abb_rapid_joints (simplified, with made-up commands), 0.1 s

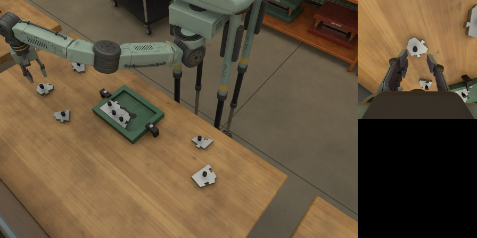R joints 21 107 89 51 -103 -102 47, 661 -484 100, -1 1 -100, -86 51 1, 46. Torso joints 619. Base. Camera 1048 508 963, -49 -34 -80, -56 83 0
MoveAbsJ [21.4,107.4,89.0,51.0,-103.4,-102.2,46.6], v10, fine, tool0;
g_MoveTo 46.4;
Set_torso [618.8];
Set_base [0.0,0.0,0.0];

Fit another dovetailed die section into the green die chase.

MoveAbsJ [22.8,106.4,89.2,49.1,-102.2,-101.4,48.8], v100, fine, tool0;
